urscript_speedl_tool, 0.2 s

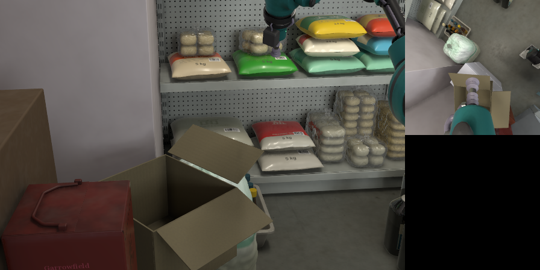R 169 267 1110, 4 88 47, 81 25 -52, 40. Camera 1304, -1 39 92, 100 1 0

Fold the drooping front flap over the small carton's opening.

speedl(in_tool([-0.094, -0.003, 0.097, -0.05, -0.43, -0.73]), a=5)
rq_move(0)
